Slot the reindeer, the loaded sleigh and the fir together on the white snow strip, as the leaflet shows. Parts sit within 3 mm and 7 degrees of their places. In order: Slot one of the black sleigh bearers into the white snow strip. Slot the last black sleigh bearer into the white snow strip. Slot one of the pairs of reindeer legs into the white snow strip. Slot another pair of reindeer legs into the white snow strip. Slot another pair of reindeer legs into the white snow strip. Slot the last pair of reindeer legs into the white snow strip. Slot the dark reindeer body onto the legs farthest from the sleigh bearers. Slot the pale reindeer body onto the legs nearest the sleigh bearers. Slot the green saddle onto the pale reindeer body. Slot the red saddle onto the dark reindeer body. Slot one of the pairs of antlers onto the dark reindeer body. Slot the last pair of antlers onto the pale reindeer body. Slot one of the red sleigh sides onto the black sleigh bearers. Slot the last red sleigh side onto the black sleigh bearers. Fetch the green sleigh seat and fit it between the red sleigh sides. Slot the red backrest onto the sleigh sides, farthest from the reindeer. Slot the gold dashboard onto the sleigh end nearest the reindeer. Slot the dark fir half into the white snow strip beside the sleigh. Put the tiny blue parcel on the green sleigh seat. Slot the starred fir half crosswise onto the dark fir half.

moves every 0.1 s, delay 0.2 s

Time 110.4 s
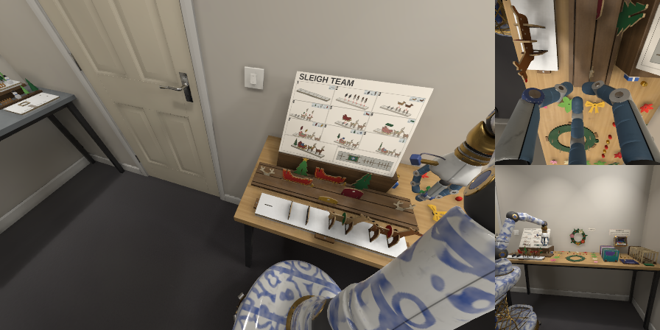C548 R632614323498600499569502572016t500484647i514508646m486508646e571540270 E516548

R514529512501477499500e519510507
R509538507501482499500e516508505
R504541503501490499500
R501539501
R500534500
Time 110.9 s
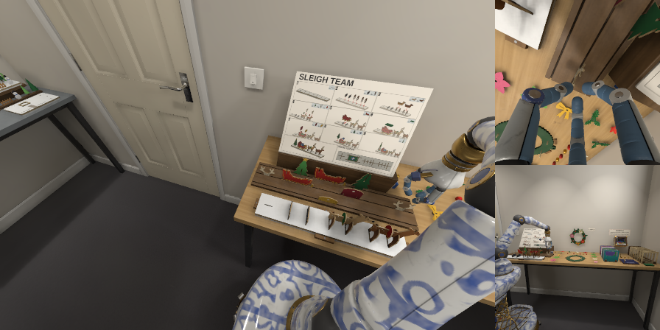C548 R639629329500600499534501594016t500484647i514508646m486508646e581546276 E516548

R500528500
R499520500
R500513500
R500506500
hold
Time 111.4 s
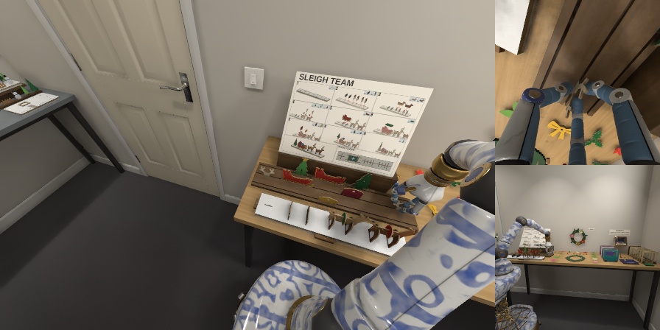C548 R639644329500600499533500594016t500484647i514508646m486508646e584549279 E516548

hold
hold
hold
hold
R500500500t500502499i499499500
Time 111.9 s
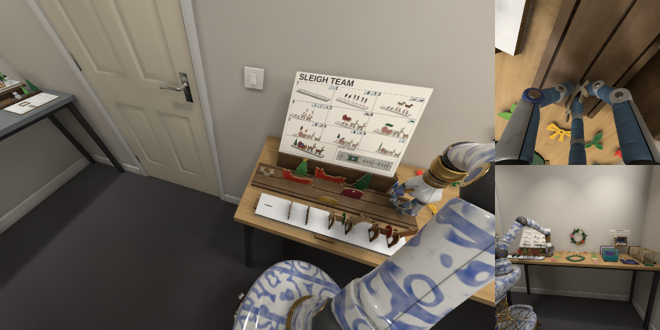C548 R639645329500600500533500594016t500484647i514508646m486508646e585549279 E516548

R501501500t500506499i496497500m504498500
hold
Rt500504500i496498500m504498500
Rt500504500i495498500m504498500
Rt500499500i499500500m504497500
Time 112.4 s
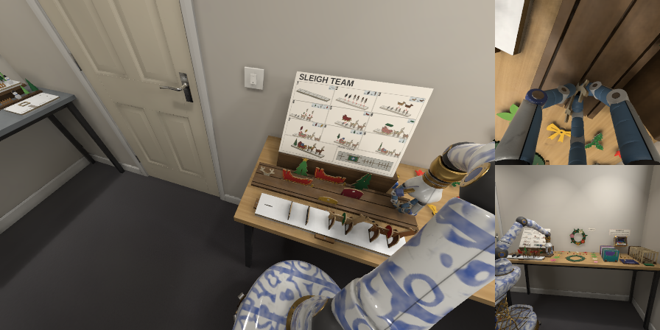C548 R639646329500600500533500594008t500489646i511506647m489507647e585549279 E516548

Rm505497500
Rm505496499
R500496499t500502499i497498498m502498498
R499490499500499500500t500506498i493495497m505496496
R498481498500496500500t500509496i490493494m509494493
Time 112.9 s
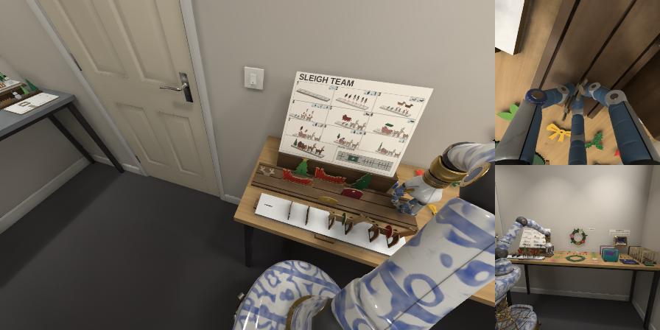C548 R639646329500600500533500594005t500487647i509506647m493505647e585549279 E516548

R497475496500492500500t500509496i490493494m510493493
R494473491500485500500
R490475486499478500500
R488478483499474500500i491494495
R488480483499473500500
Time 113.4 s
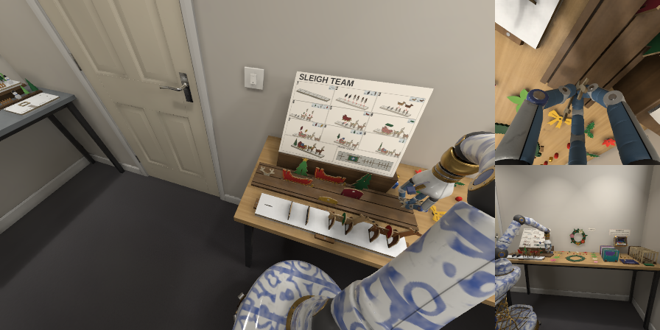C548 R637635326500600500517500599001t500489646i507504646m494504646e582546275 E516548

R488482483499472500500
R488484484499472500500
R488485484499472500500
R489485484498471500500
R488485483498471500500
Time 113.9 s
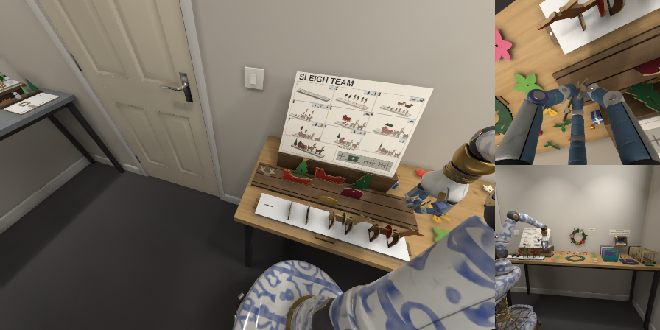C548 R631625318502600499468501595001t500489646i506504646m494504646e574540266 E516548

R488485483499472500500
R487486483499473500500
R487486482499472500500
R486487481499473500500
R485488480499476500500
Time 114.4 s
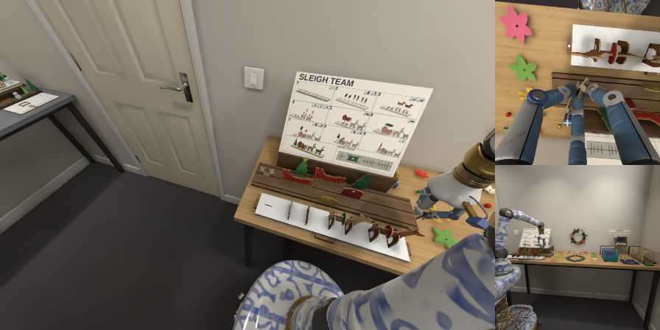C548 R624617309503600498425503566001t500489646i506504646m494504646e564536259 E516548

R486494481499480500500
R488499484499484501500
R493504491499491501500
R498506497499496500500
R500505500
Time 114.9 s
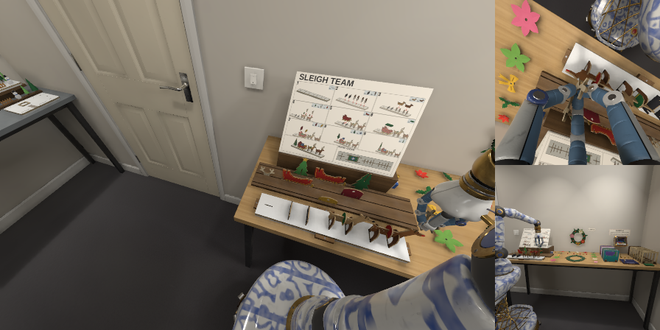C548 R618614300503600499406504534001t500489646i506504646m494504646e553534252 E516548

R500502500500500500500t500509496i491495494m509494495
R500500500
hold
hold
R500502500497498499500
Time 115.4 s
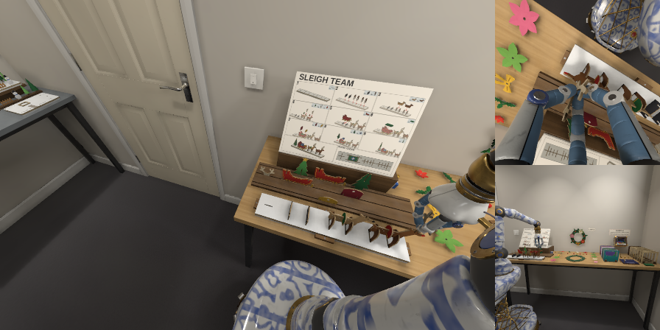C548 R617616299503600498406504533001t500490646i506505646m494504646e553533252 E516548

R500504500494497499500
R500506501494498499500
R500506501
R499507500
R500508499
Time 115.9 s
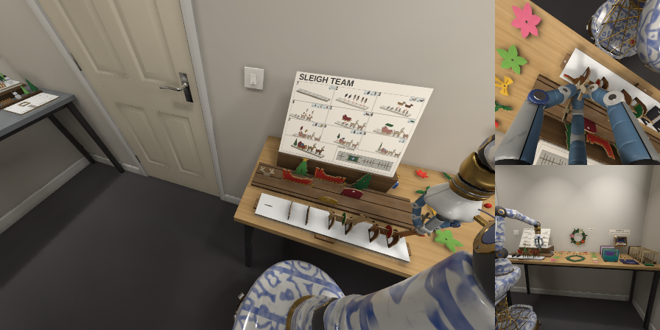C548 R617617299505600492405507530001t500490646i506505646m494504646e554534253 E516548

hold
R500502500
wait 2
R500500500t499506497i493496496m507495496
R500501500t500502499i498498499m502498499
Rt500499500i501500500m499500500
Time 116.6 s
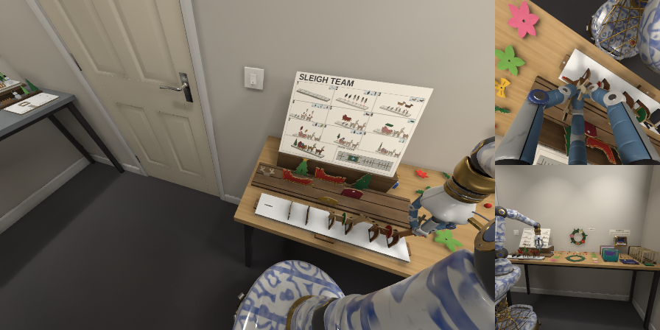C548 R617620299505600492405507530001t500490646i506505646m494504646e555534254 E516548

R500499500t500499500i501501500m499501500
Rt500498500i502501500m498501500
Rt500498500m498501500
R500499500t500496500i504502500m494503500
R500498500i505502500
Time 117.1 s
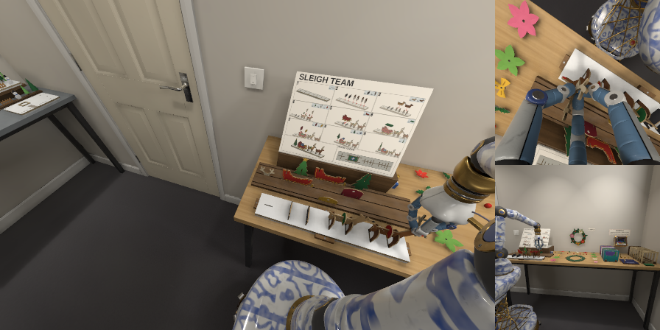C548 R617620299505600492405507530005t500488647i508506646m492505647e555534254 E516548

R500494500t500498500
R500489500
R500480500m499500500
R498474502
R484477512501505500500
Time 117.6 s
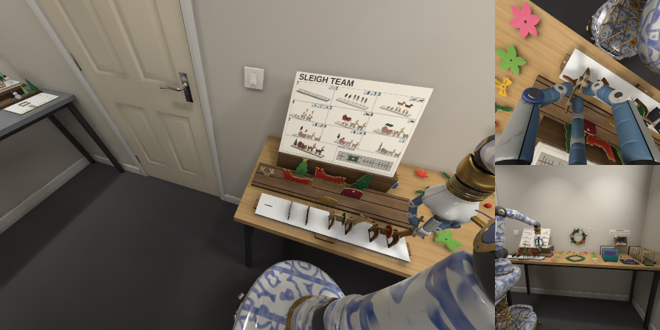C548 R617618299505600492405507530015t500484647i513508646m487508647e554534253 E516548

R469486523501510500500
R457495532501516500500
R452501535501519500500
R452504536501521500500
R453506535502523501500
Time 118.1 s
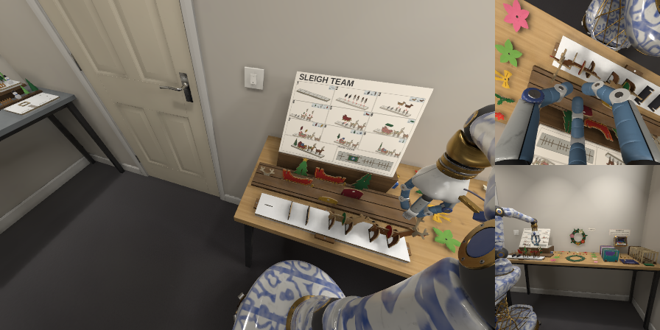C548 R606609308504600492410507542015t500484647i513508646m486508647e550533252 E516548

R454507535502524501500
R454507533502524500500
R455507533502525500500
R456508533502526500500
R457509533502526501500
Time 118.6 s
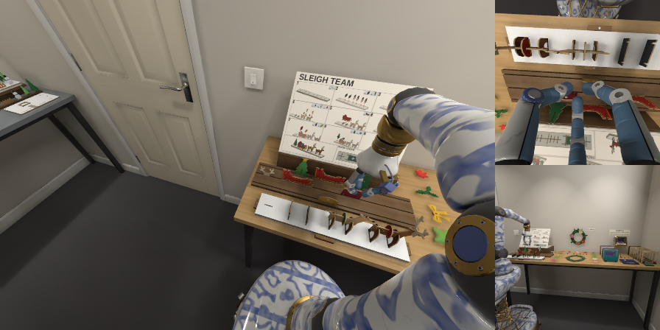C548 R582611326502600493434507575015t500484647i513508646m486508647e551534256 E516548

R456509533503526501500
R455510533503525500500
R456511533502525500500e511508528
R455512534502525501500e510511532
R455512534502524501500
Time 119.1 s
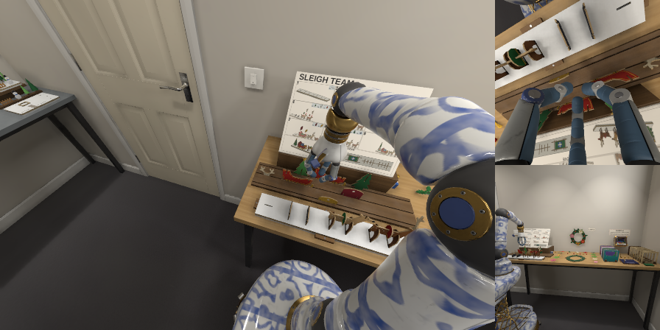C548 R558616343501600496475505597015t500484647i513508646m486508647e555536267 E516548

R454514534502523500500
R453517536502522500500
R455520534503519500500
R460524530502516500500
R475531519502510500500
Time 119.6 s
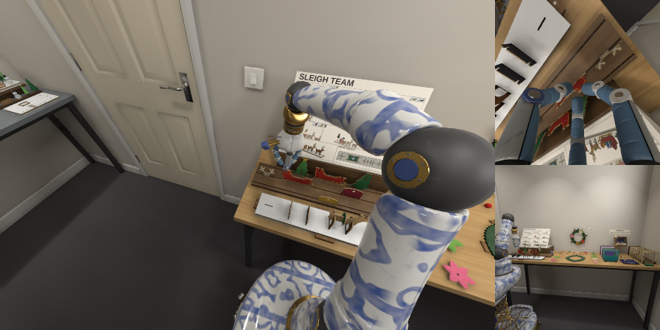C548 R534623361500600497517503599015t500484647i513508646m486508647e556543286 E516548

R490537510502505500500
R499535503
R501529501
R501521500
R500513499
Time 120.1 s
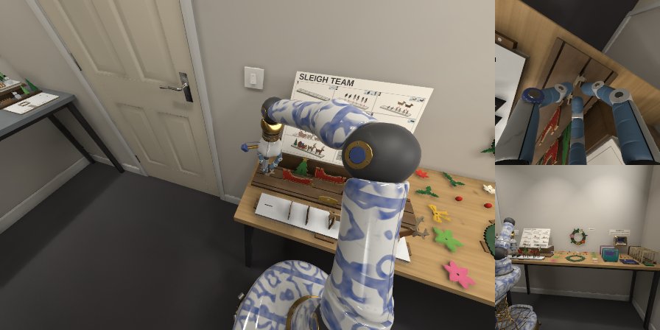C548 R523639370501600500533500595015t500484647i513508646m486508647e551551299 E516548

R500507499
hold
hold
hold
R501500500t500505500i497498501m504497500
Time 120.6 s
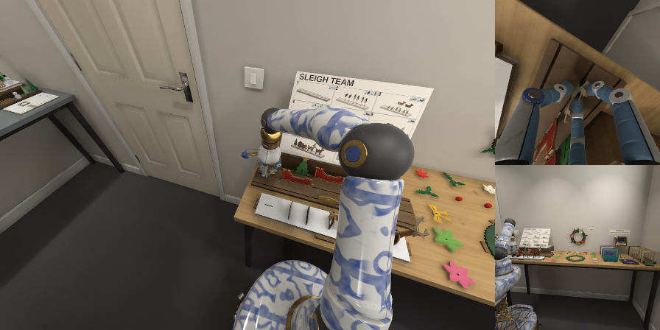C548 R523646370500600500532500595015t500484647i513508646m486508647e552552300 E516548

hold
Rt500505500i496497500m504497500
Rt500506500i495497500m505497500
Rt500502500i495497500m505497500
Rt500500499i495497499m503498499
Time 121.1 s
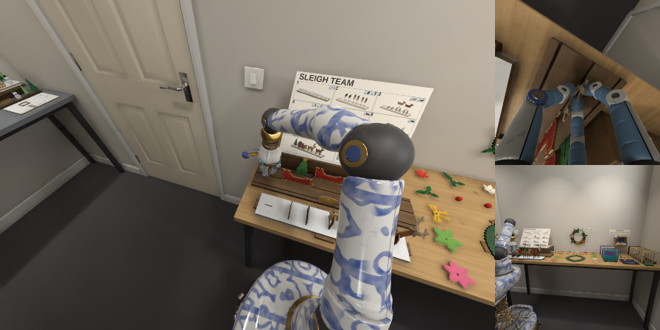C548 R523646370500600500532500595008t500488647i511507647m489506647e552552300 E516548

R500501500t500504498i497497498m503497498
R500500500t500508497i494495496m507495496
R500496499t500511495i490493493m511493493
R500490499t500511494i489493492m512492492
R502481499500499500500t500511495
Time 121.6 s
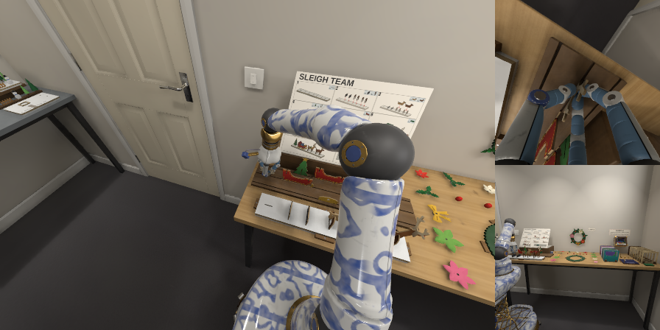C548 R523646370500600500532500595003t500490647i507505647m492505647e552552300 E516548

R505474496499496500500i490493493
R513471488499491500500m510493493
R522473479499486500500
R530475472499481500500e514481467
R533477469499478500500
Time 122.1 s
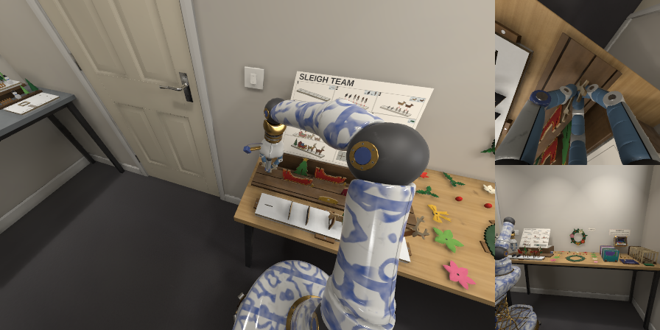C548 R525636367500600500526500596001t500491647i506505646m494505646e553548295 E516548

R535480468499476500500
R534483469499475500500
R534485469499473499500
R534486469499473499500
R533487469498474499500
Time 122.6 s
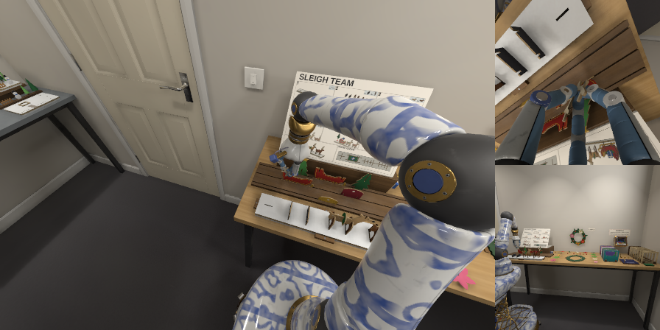C548 R542624352500600499487501599001t500491647i506505646m494505646e557539276 E516548

R534488469498474499500
R533489470498474499500
R534489470499474499500
R535490469499474500500
R535491468498474500500
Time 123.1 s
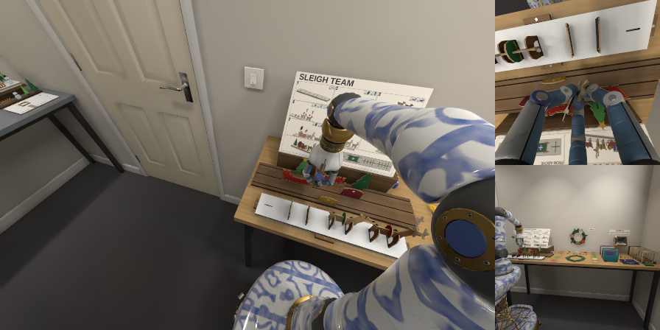C548 R559618336502600499443502582001t500491647i506505646m494505646e550534259 E516548

R534492468498476499500
R534493469499478499500
R531495471499482499500
R528498474499485499500
R523501480499489499500
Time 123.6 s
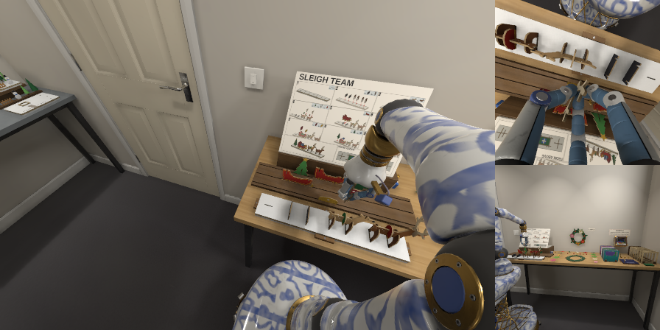C548 R577613319502600499413503550001t500491647i506505646m494505646e542533248 E516548

R517504485499492499500
R510507491
R503507497500498500500t500511494i491492494
R500505500
hold
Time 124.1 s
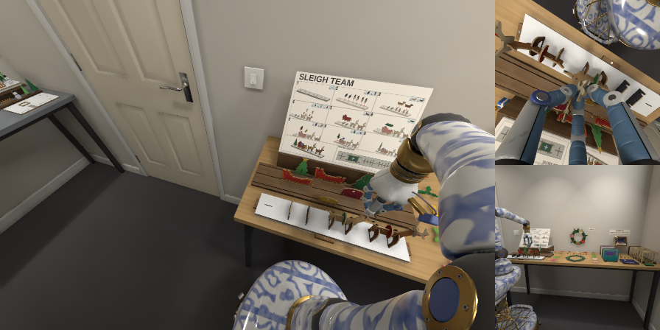C548 R588614310503600498406503533001t500491647i506505646m494505646e540533246 E516548

Rt500510495i490492493
hold
R500500500500500499500
R501502500499500497500
R501504500498499496500
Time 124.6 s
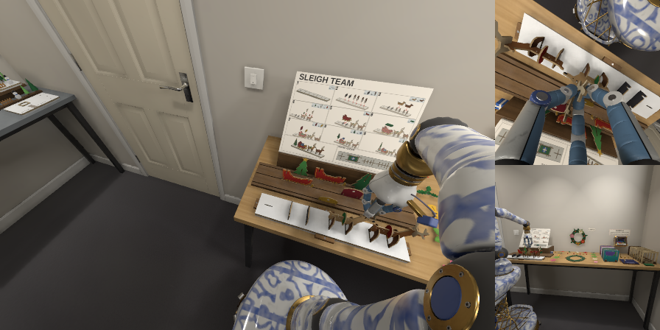C548 R588616310503600499406503533001t500491647i506505646m494505646e540533246 E516548

R501505500
R500506500500500499500
R500508499
R500510499
R500507500
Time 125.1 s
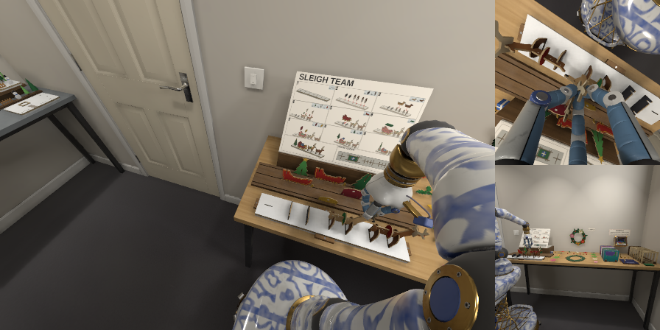C548 R588618309507600497406508532001t500491647i506505646m494505646e540533246 E516548

hold
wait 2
Rt500508495i492493494m509493494
R500501500t500502497i498497497m502497497
R500500500t500495499i505501500m495501500
Rt500494500i507503501m493503501
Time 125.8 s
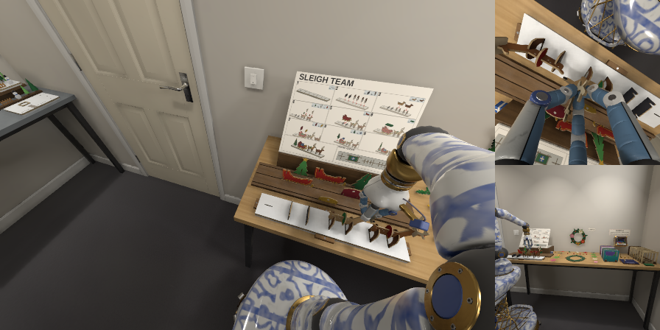C548 R588620309507600497406508532001t500491647i506505646m494505646e541533247 E516548

Rt500494500i508503501m492503501
R500499500m495502501
Rt500499500i502501500
R500498500
R500495500
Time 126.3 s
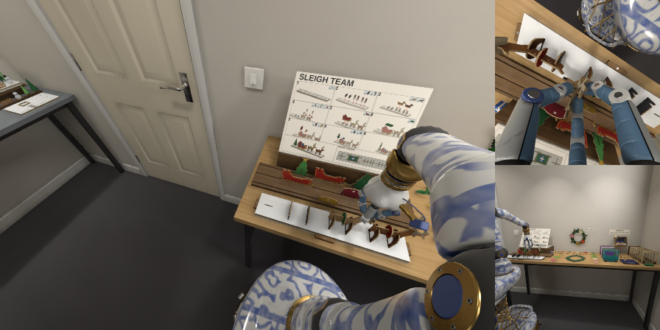C548 R588620309507600497406508532016t500484646i514508646m486508647e541533246 E516548

R500490500
R500481500
R499475502500501500500
R492476511500506500500
R485481522500513501500
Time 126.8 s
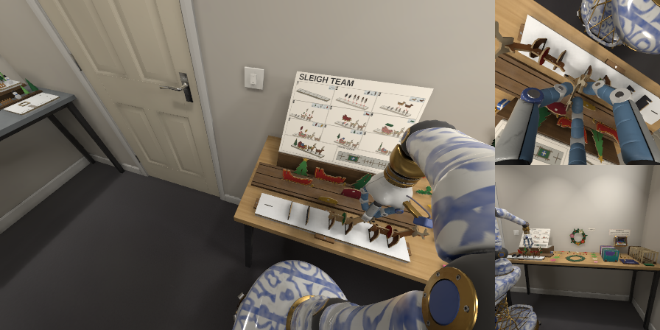C548 R588616309507600497406508532017t500484646i514508646m486508647e540533246 E516548

R479491530501520501500
R476500534501524501500
R475504534501526501500
R476506533502527501500
R478508530502527501500
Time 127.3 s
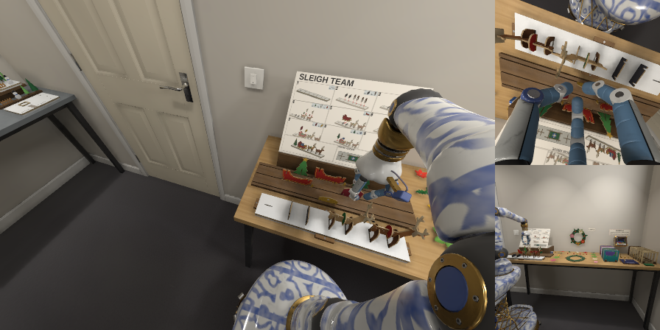C548 R580608321506600496417507556017t500484646i514508646m486508647e544533250 E516548

R479509529502527501500
R480511528502528501500
R480511528502528501500
R480513528502527501500e517506522
R480515528502527501500e516507523
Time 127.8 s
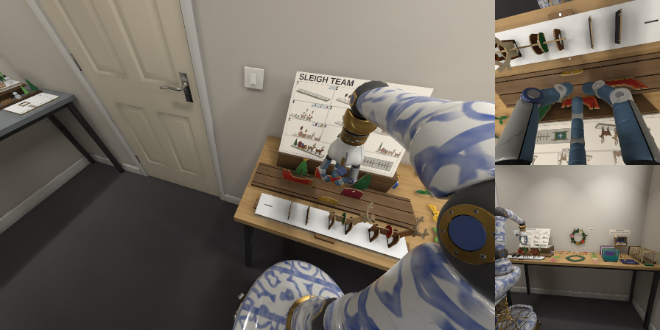C548 R568613337503600496453505588017t500484646i514508646m486508647e553534261 E516548

R480517527502527501500e513508524
R480519527502527500500
R481523526502526500500
R483527523502524501500
R487531517502520501500
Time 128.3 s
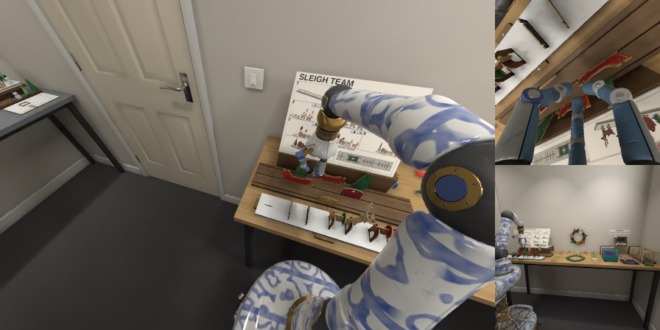C548 R558621351501600497501503600017t500484646i514508646m486508647e561539275 E516548

R492532511502516501500
R496529505502509500500
R499525502
R500517500
R501511499500500500500
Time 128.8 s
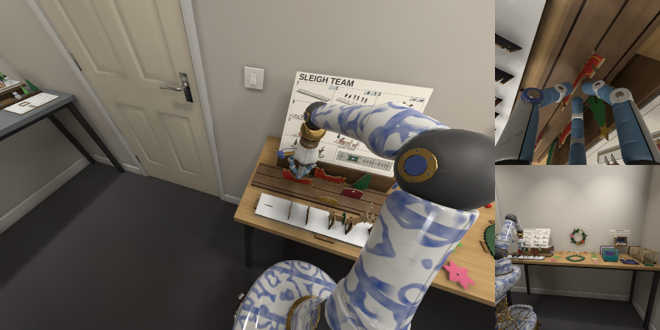C548 R552637360500600499532501595016t500484646i514508646m486508647e562544285 E516548

R500505500
R500502500
hold
hold
R501500499t500502500i498499500m503498500
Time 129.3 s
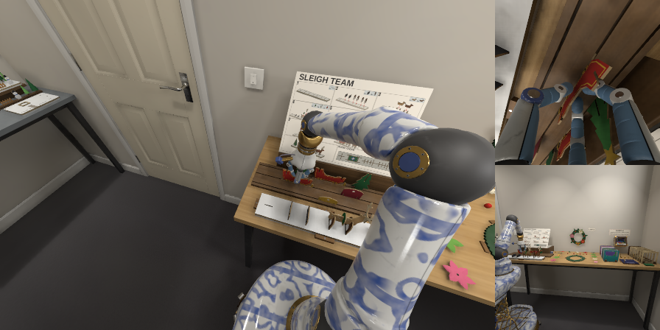C548 R552642360500600500533500594016t500484646i514508646m486508647e562545287 E516548

R502501499t500504500i496497500m505497500
Rt500504500
Rt500504500i496497500m505497499
Rt500504500i496498500m505497499
Rt500499500i495498500m505497500
Rt500499500i499500500m505497500
